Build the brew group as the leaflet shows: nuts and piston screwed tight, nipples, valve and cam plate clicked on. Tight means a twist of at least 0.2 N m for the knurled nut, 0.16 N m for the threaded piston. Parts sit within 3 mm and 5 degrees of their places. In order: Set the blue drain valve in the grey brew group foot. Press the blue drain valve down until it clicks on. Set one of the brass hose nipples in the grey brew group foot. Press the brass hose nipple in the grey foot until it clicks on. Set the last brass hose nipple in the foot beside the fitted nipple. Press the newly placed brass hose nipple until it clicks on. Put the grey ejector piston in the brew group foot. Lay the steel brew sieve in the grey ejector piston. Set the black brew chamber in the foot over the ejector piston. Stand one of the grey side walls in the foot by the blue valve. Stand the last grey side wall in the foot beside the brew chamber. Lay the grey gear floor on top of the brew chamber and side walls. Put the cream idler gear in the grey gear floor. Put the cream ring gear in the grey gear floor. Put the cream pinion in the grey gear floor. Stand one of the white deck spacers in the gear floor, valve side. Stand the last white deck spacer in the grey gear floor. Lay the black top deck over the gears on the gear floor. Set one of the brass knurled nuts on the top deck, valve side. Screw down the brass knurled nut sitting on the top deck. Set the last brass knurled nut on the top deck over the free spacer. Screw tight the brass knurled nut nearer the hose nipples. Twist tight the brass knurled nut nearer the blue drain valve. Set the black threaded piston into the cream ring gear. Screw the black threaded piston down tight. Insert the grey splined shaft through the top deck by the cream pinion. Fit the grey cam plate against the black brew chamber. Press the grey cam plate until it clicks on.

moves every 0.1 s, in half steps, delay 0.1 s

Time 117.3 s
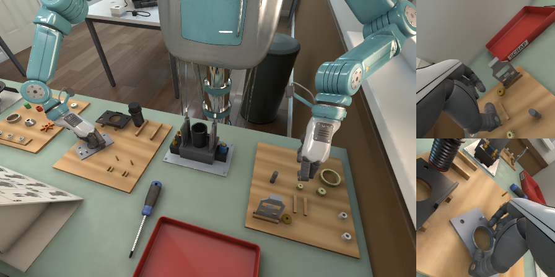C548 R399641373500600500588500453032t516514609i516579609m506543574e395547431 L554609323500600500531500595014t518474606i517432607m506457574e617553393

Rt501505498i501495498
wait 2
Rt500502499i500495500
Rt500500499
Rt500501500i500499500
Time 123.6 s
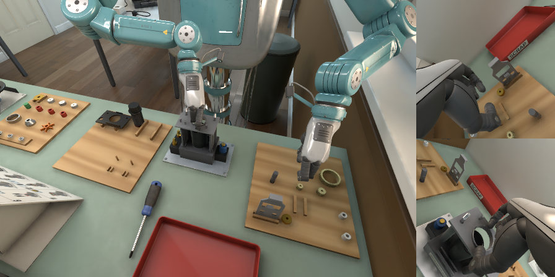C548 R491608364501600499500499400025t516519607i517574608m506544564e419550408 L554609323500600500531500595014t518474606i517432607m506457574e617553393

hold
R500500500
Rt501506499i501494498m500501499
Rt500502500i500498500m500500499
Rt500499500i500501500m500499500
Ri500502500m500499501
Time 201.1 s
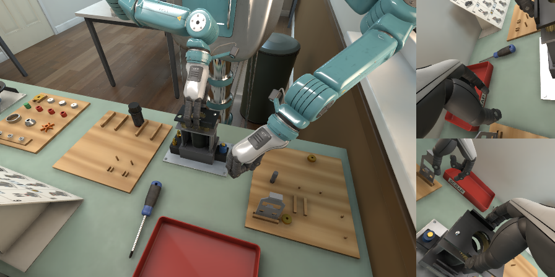C548 R492600363501600498469499405066t515504625i521585626m504586625e438544429 L519609323500600500591500541022t516479625i515428625m507456574e597539372

Re503514508
hold
R500500500
hold
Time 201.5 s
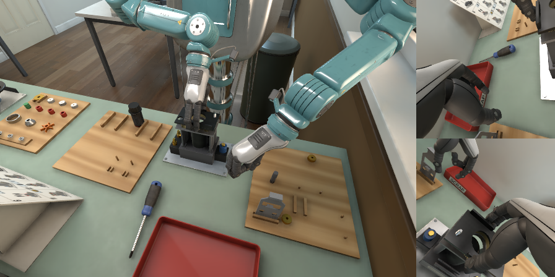C548 R492602363501600498469499405066t515504625i521585626m504586625e439547431 L519609323500600500591500541022t516479625i515428625m507456574e597539372

hold
Lt499503500i500495501m499500504
Lt499513501i501484502m498495523
Lt500525500i502477501m497472544
Lt500528498i503474498m499448544
Lt500521497i502483497m502448527
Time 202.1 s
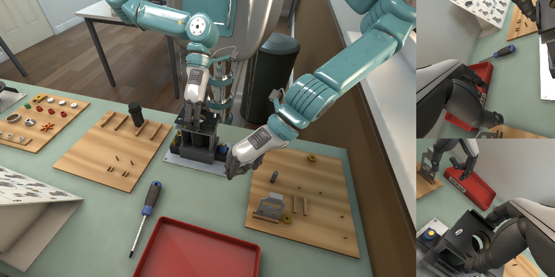C548 R492602363501600498469499405066t515504625i521585626m504586625e439547431 L519609323500600500591500541044t515491626i517411627m505452599e597539372

Lt500511498i503491498m499464508
Lm499482500
Li502498500
hold
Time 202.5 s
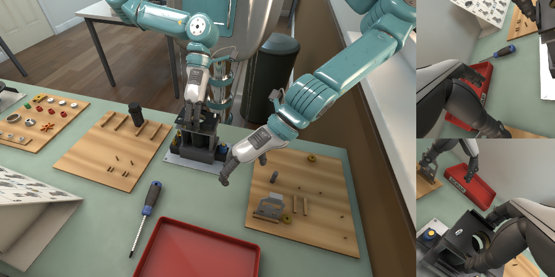C548 R492602363501600498470499405066t515504625i521585626m504586625e439547431 L519609323500600500591500541096t515512623i520395624m504397626e597539372

Rt501510500i499494500m500496500 L500498500t500498501i501503501m500503500
Rt500503500i500498500m500499500 L504488506500496500500t500492501i500508501m500509500
Rt500499500i500501500m500501500 L511480515500492500500t500489501i500511500m500513500
R500498500t500499500i500501500m500501500 L532484537501478498500t500487501m500512500
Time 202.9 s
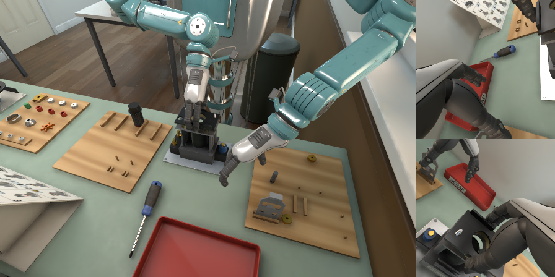C548 R492602363501600498470499405067t515504625i521586626m504586625e439547431 L519608323500600500591500542096t515510624i521400626m504398625e597538372

R500496500t500499500i500502500m500502500 L553494560501464498500i500504498m500512500
R500482500t500498500i500503500m500503500 L573510575500454500500t500495499i500506499m500512500
R499468502t500499500i500498500m500497500 L585524578499452502500t500497498i500512500m500512500
R489450506500498500500i500494500m500495500 L592536570499452502500t500492499i500513500m500512500
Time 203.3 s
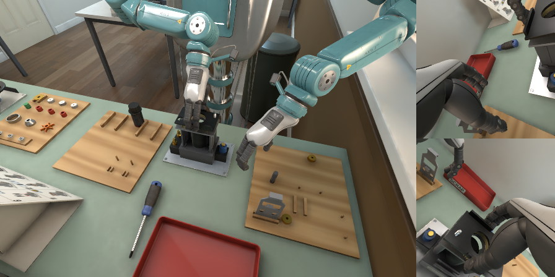C548 R492600363501600498470499405072t515502625i521588626m504588625e439547431 L530607335501600500579499562069t515497625i521410625m504414625e610533379

R473440513500494500500i500491500 L599542560500452500500t500490500i500512500m500506500
R440446530500488500500i500496500m500495500e423476519 L603544550500452500500t500489500i500505500m500505500
R410464546502484501500i500501500m500499500e395478541 L606546541500452500500t500489500i500505500m500503500
R389482554502482501500t501522500i500488499m500493499e384482563 L609548534500452500500t500496500i500504500
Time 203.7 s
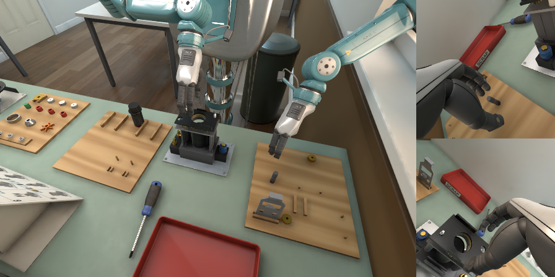C548 R486589366501600498474498403066t515501625i521581626m504583625e430543432 L551615348500600500553500585047t515487625i521424625m504425625e621526388

R384494557502482501500t500502500i500498500m500498500e386482579 L611548525500454500500t501480496i500516497m500509498
R383502558502482501500t500503500m500498500e394480591 L605546512500456500500t500498500i500501500m500501500
R385508559502482501500t499501499e406478600 L594540503500458500500t501488498i500506499m500503499
R385512559502482501500t500503499e418474607 L569528500501468498500t500506501i500493501m500496501
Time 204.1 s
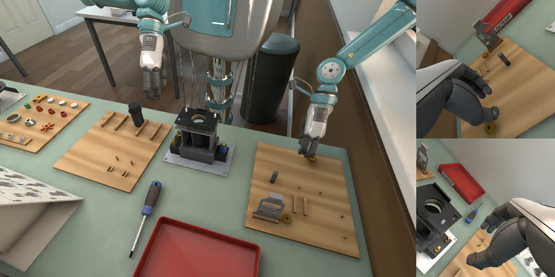C548 R462587378501600498487499401055t515509625i521578626m504579625e405539448 L574625353500600500522500598024t516472623i521435624m504431624e624522391

R386516557502482501500t500504500e430470608 L542516498501480498500t500505501
R395520552502482501500t501512499i500492499m500496499 L520508499500490500500
R408524547502482501500t500502500i500500499m499500500 L506504500500496500500
R435524532502488501500i500502500m500501500
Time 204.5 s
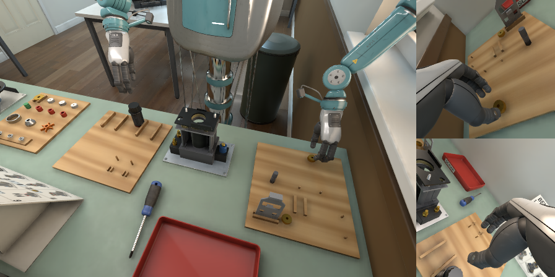C548 R438590390500600499501499400049t515515624i521578626m504578625e390533471 L584630353500600500505500600034t515478624i521428625m504428625e625522392

R462522519500494500500
R484512507500496500500
R495504502
hold
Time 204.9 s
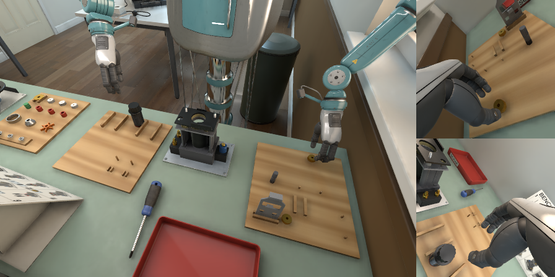C548 R428594395500600499508499400050t515515624i521580626m504579625e387531480 L584630353500600500505500600035t515478624i521428625m504428625e625522392

hold
L498516499
L498532499
L498538499e492534503
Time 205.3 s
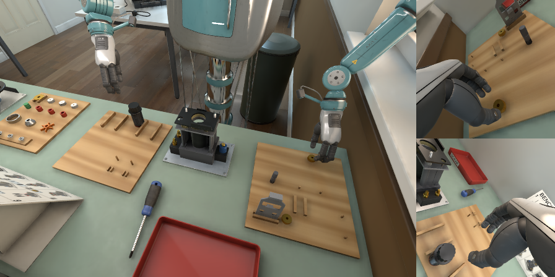C548 R428594395500600500508500400050t515514624i521580626m504579625e387531480 L584631353500600500505500600035t515478624i521428625m504428625e625523392

L500536500
L500522500
hold
L500500500
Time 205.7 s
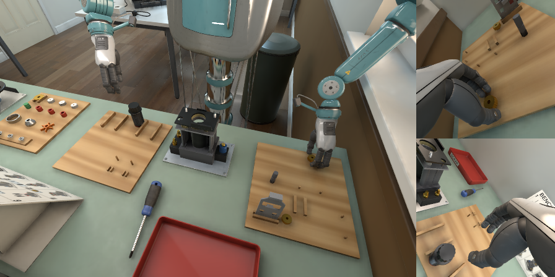C548 R428594395500600500508500400050t515514624i521580626m504579625e387531480 L584638353500600500505500600035t515478624i521428625m504428625e623530393

Lt500496500i500501500m500503500
Lt500494500i500504500m500505500
Lt500494500
Lt500495500i500504500m500505500
Lt500496500i500504500m500505500
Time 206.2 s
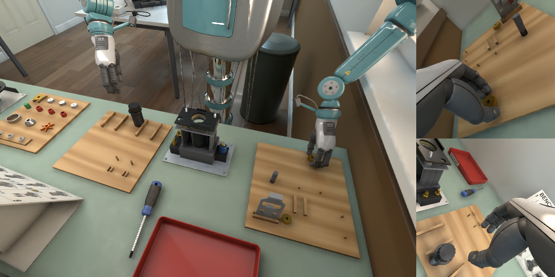C548 R428594395500600500508500400050t515514624i521580626m504579625e387531480 L584638353500600500505500600027t515473624i521431625m504432625e623530393

Lt500496500m500505500
Lt500496500i500504500m500505500
Lt500501500i500504500m501500500
Lm500499500
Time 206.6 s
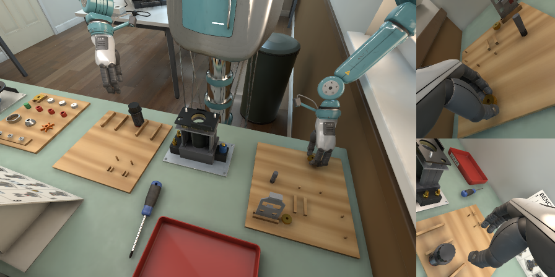C548 R428594395500600500508500400050t515514624i521580626m504579625e387531480 L584638353500600500505500600019t516470625i521435625m504436626e623530393

Li500504500
Lt500494499i500501500m500503499
Lt500492498
hold
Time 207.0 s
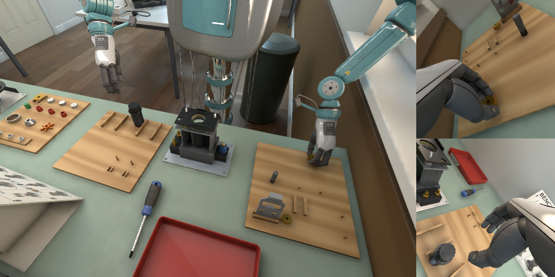C548 R428594395500600500508500400050t515514624i521580626m504579625e387531480 L584638353500600500505500600019t515471625i521438625m504436625e623530393

Lt500495499i500501499
Li500502499
Lm500503499
Lt500495499
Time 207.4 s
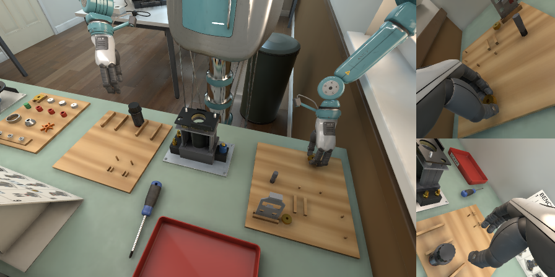C548 R428594395500600500508500400050t515514624i521580626m504579625e387531480 L584638353500600500505500600017t516469624i521437625m504436626e623530393

L500498500
L500488500
L496474498500502500500
L475458492500516500500i500503499m500504499
